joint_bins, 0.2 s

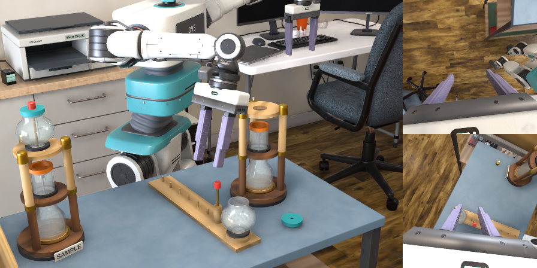R joints 129 63 -128 81 -89 99 119, 452 -541 225, -9 -30 -95, -95 30 -1, 49. L joints 118 71 -97 105 -76 106 2, 401 381 258, 0 1 -100, -54 -84 0, 100. Torso joints 392. Base. Camera 950 -1609 779, -40 83 -39, 90 43 -2

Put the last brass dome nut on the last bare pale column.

127 141 122 126 113 131 132 99 128 128 128 128 128 128 128 198 128 128 128 128
